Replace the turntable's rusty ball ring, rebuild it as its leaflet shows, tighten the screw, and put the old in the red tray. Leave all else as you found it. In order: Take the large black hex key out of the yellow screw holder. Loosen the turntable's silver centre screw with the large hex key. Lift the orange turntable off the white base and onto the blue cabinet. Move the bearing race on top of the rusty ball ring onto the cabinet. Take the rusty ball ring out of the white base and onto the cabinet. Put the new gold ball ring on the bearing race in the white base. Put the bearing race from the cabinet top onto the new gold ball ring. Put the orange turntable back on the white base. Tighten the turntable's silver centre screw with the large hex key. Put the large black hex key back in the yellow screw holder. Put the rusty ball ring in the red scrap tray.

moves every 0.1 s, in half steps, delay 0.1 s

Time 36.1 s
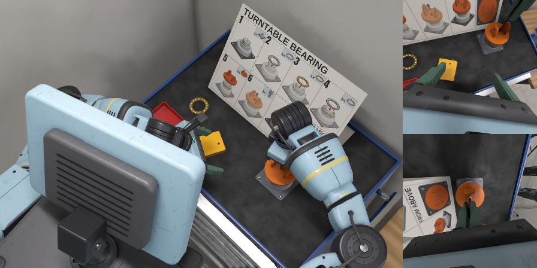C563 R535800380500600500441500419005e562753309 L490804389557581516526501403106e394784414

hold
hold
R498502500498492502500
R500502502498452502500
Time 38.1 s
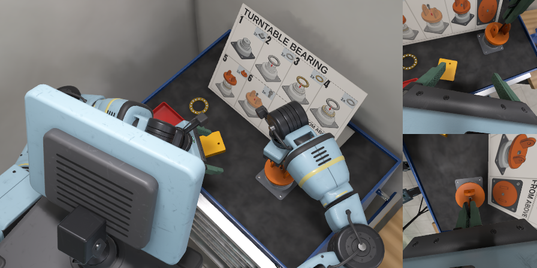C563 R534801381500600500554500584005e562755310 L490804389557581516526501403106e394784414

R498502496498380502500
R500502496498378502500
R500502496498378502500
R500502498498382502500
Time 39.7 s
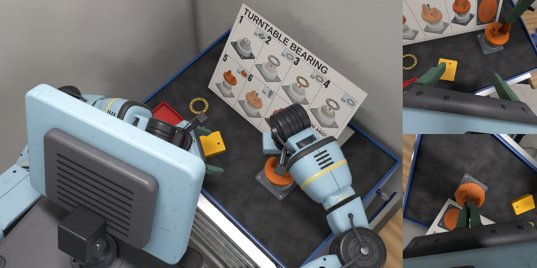C563 R535801379500600500400500506005e562757309 L490805389557581516526501403106e394784414

R498486502500532500500
R496492502502578500500
R496498502502610500500
R498500502502618500500
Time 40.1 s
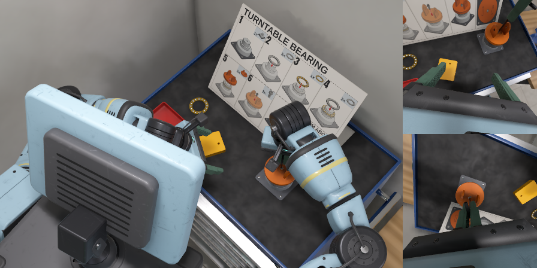C563 R534799379499600500411499545005e562755309 L490804389557581516526501403106e394784415

R498500504502618500500
R498500504502616498500
R500500504500616498500e498492504
R500502504502618500500
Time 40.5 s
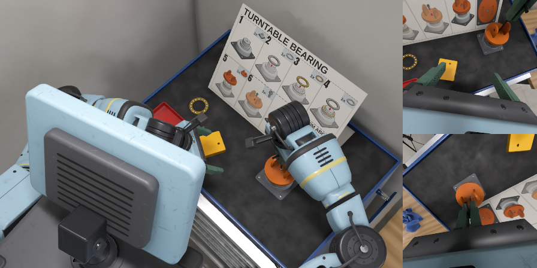C563 R533799380500600501467499594005e562755309 L490804389557581516526501403106e394784415

R502500504502618500500
R504500504502618500500
R504500504502618498500
R502502502502618498500e498492500
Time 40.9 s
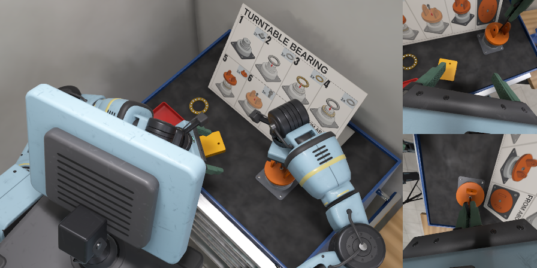C563 R534799381500600501560500580005e562754310 L490804389557581516526501403106e394784415

R502502500502618500500
R504500500502618500500
R506502500502618500500
R504500500502618498500
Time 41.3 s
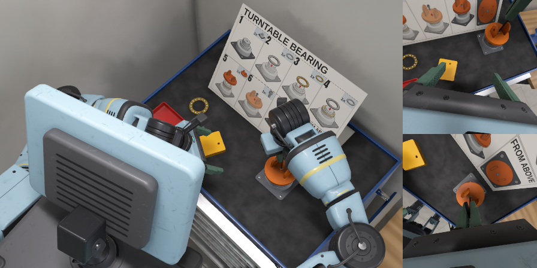C563 R534799381500600500599500517005e561753310 L490804389557581516526501403106e394784414

R504498498502618498500
R502500498500618500500e500492498
R504500496502618500500
R502500496502616498500
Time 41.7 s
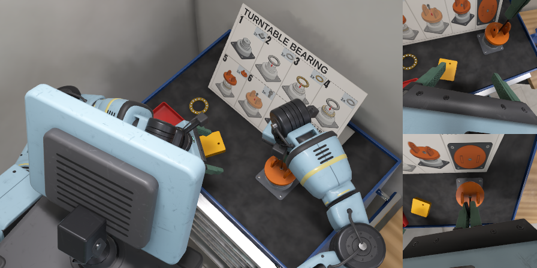C563 R535799381500600500576500435005e562752310 L490804389557581516526501403106e394784414

R502500496502618500500
R500500496502618500500
R498500496502618500500
R498500496500616500500e500490498
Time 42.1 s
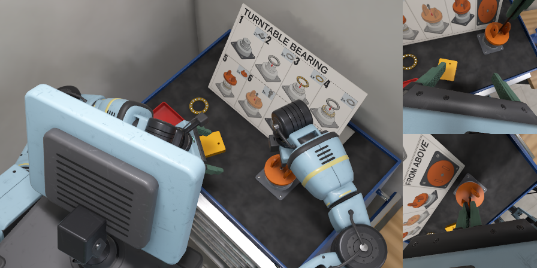C563 R536799380500600500499500400005e562752309 L490804389557581516526501403106e394784414

R498502498500588500500
R500504500500542500500
R500508500
R500512500
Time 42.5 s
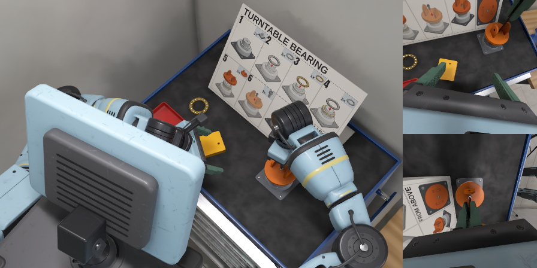C563 R535799380500600499442499419005e562751308 L490804389557581516526501403106e394784414

R500510500
hold
hold
R500502500500452500500
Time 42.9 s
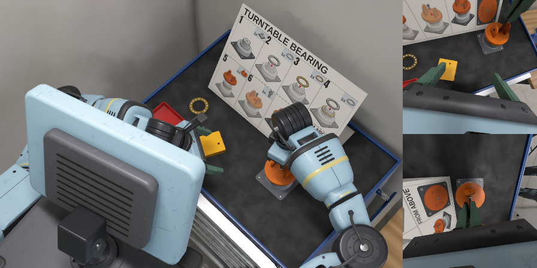C563 R536801380500600500441500419005e562752308 L490804389557581516526501403106e394784414

R500502502498406500500
R500502504498388502500
R500502504498384502500
R498502504498382502500
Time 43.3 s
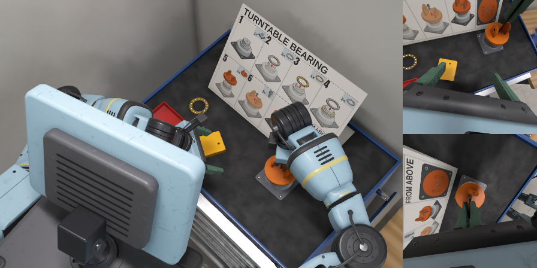C563 R536801380500600500491500400005e562752309 L490805389557581516526501403106e394784414

R498502504498380500500
R496502504498378500500
R496502502498378502500
R496502502498378502500
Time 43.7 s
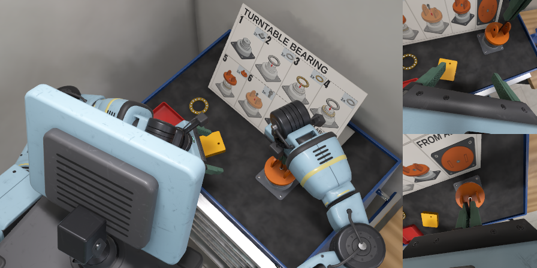C563 R535801381501600500578499438005e562754310 L490805389557581516526501403106e394784414

R496502502498380502500
R496502500498378502500e500498500
R496502500498380502500
R496502498498380502500
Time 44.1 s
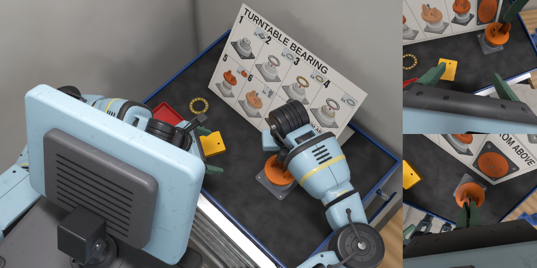C563 R534801381500600500598500522005e561754310 L490804389557581516526501403106e394784414

R496502498498380500500
R496502498498378502500
R496502496498380502500
R498502496498380502500
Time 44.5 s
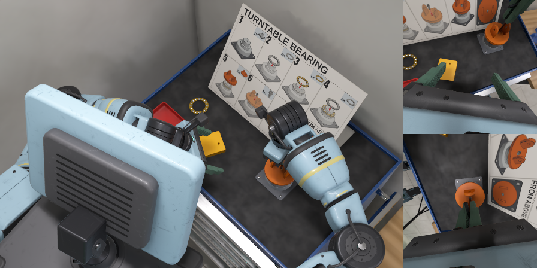C563 R534801381500600500544500590005e562755310 L490804389557581516526501403106e394784414

R498502496498380502500
R500502496498380502500
R500502496498380502500
R502502496498382502500e502498496
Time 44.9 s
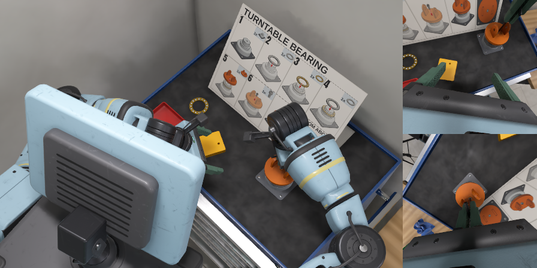C563 R534801380500600500468500595005e562755309 L490804389557581516526501403106e394784414

R502502498498384502500
R502502498498386502500
R502502498498386500500
R502502500498414500500
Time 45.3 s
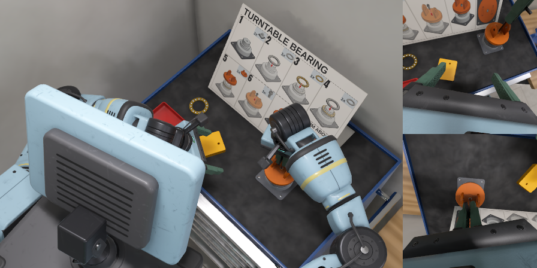C563 R534801379500600500407500538005e562755309 L490804389557581516526501403106e394784414

R500502500498460500500
R498502500500490502500
hold
hold
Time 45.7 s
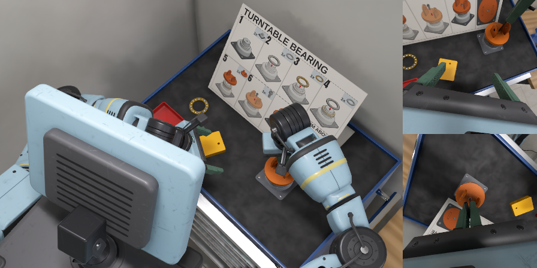C563 R535801379500600500400500500005e562756309 L490804389557581516526501403106e394784414

R498500500500508500500
R498498500500520500500
R498494500500520500500
R498488500
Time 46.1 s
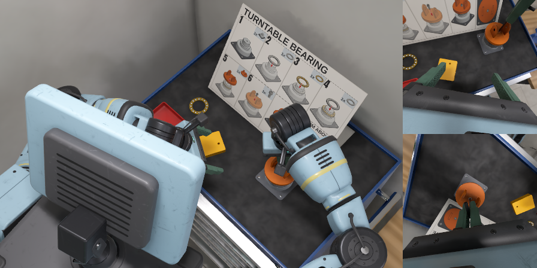C563 R535801379500600500400500506005e562756308 L490805389557581516526501403106e394784414

R498488502500532502500
R498492502502578500500
R496498502502608500500e500492502
R496500502502616500500
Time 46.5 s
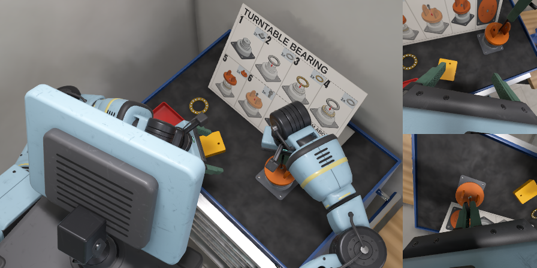C563 R534798379500600500411500545005e562754309 L490804389557581516526501403106e394784415

R498500504502618500500
R500498504502618498500
R500500504502618498500
R500502504502618500500e498494502
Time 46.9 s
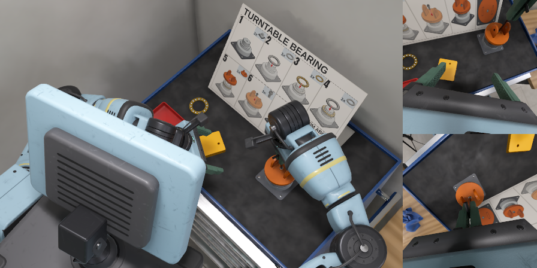C563 R533798380500600501466499594005e562754309 L490804389557581516526501403106e394784415

R502502504502618500500
R502500504502618500500
R502502502502618500500
R504500502502618500500
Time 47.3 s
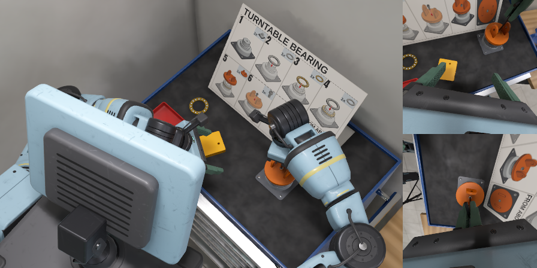C563 R534799381500600501551500586005e562753310 L490804389557581516526501403106e394784414

R506500502502618498500e498492500
R504500502502616498500
R504500500502618500500
R504502498502618500500
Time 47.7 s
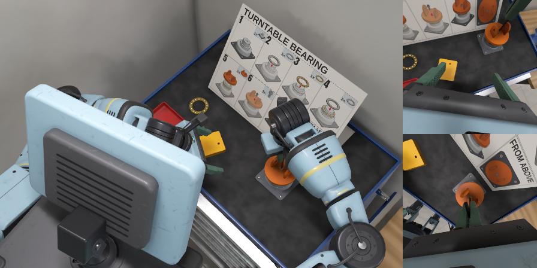C563 R534798381501600501599499517005e561752310 L490804389557581516526501403106e394783414

R504500498502618500500
R504498498502618498500e500490498
R502500498500618500500
R502500496502618500500
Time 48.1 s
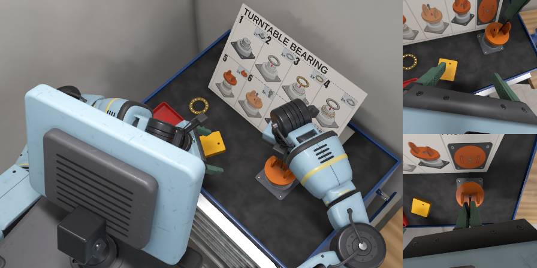C563 R535799381501600500568500427005e561751309 L490804389557581516526501403106e394784414

R500502494502618500500
R500500496502618498500
R500500496500616500500e500490498
R498500496500616500500
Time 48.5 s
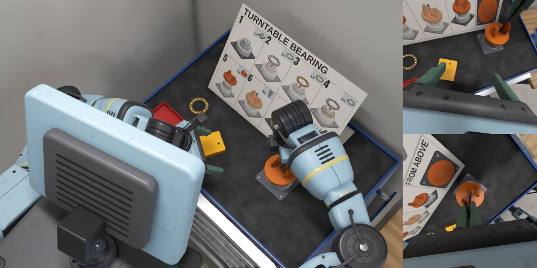C563 R536799380500600500499500400005e562751309 L490804389557581516526501403106e394784414

R498502498502588500500
R498504498500540500500
R500508500500510500500
R500512500
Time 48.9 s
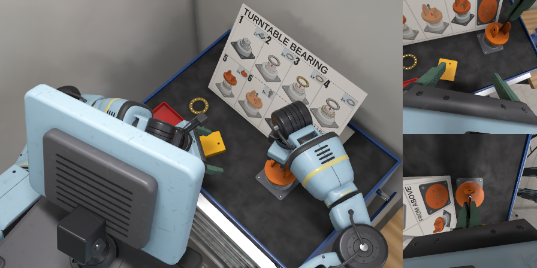C563 R535799380500600500442499419005e562750308 L490804389557581516526501403106e394784414

R500510500500500500500
hold
hold
R500502502498452500500
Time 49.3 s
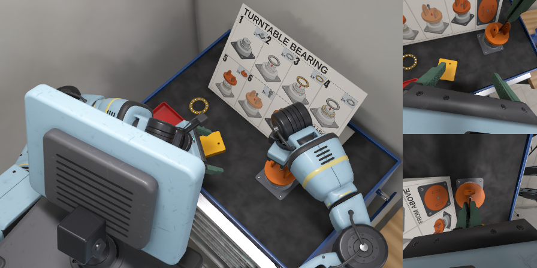C563 R535801380500600500441500419005e562751308 L490804389557581516526501403106e394784414

R500502502498406502500
R500502504498388502500
R500502504498384502500
R498502504498382502500
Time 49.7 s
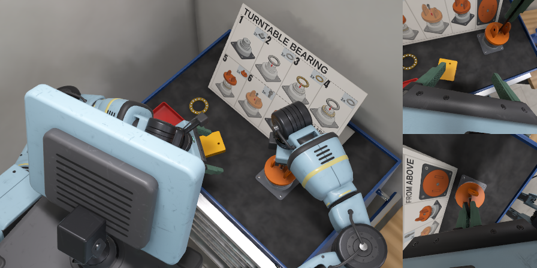C563 R536801380500600499491500400005e562751309 L490805389557581516526501403106e394784414

R498502504498380502500
R496502502498380502500e500500502
R496502502498378502500
R496502502498378502500
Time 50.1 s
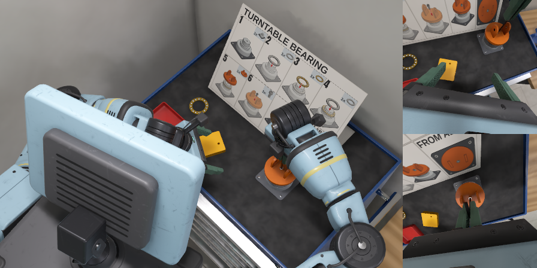C563 R535801381501600500578499438005e562752310 L490805389557581516526501403106e394784414

R496502502498378502500
R496502500498378502500
R496502500498378502500
R496502498498378502500
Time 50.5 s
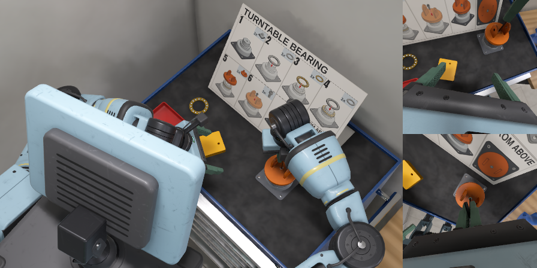C563 R534801381501600500599500511005e561753310 L490804389557581516526501403106e394784414

R496502498498380502500
R496502496500380502500e502498496
R496502496498380502500
R498502496498380502500
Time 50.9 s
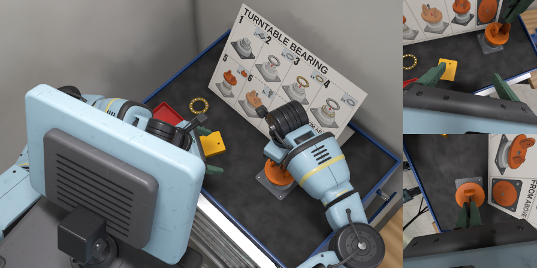C563 R534801381500600500554500584005e562754310 L490804389557581516526501403106e394784414

R498502496498378502500
R500502496498380502500
R500502496498380502500
R500502498498382502500
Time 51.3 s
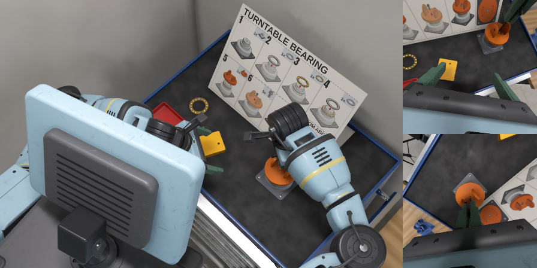C563 R534801380500600500458500591005e562755309 L490804389557581516526501403106e394784414

R502502498498382502500
R502502498498384502500
R502502498498386502500
R502502500498414500500
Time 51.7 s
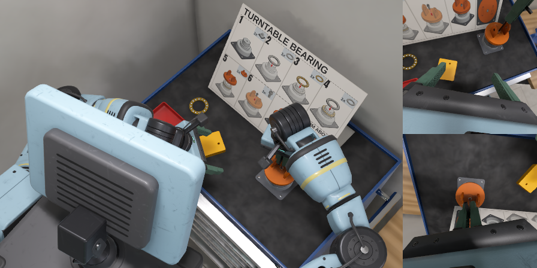C563 R534800379500600500404500528005e562756309 L490805389557581516526501403106e394784414

R500502500500460500500
hold
hold
R498500500500512502500
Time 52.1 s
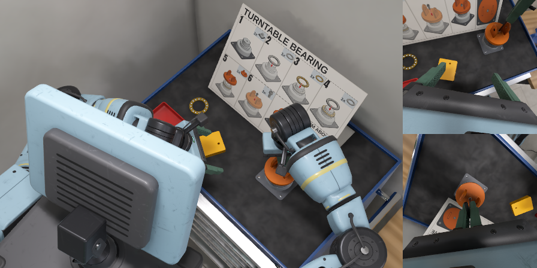C563 R535800379500600500400500500005e562756308 L490804389557581516526501403106e394784414

R498498500500522502500e500492500
R498492500500518500500
R498486500500514500500
R496488502500548500500
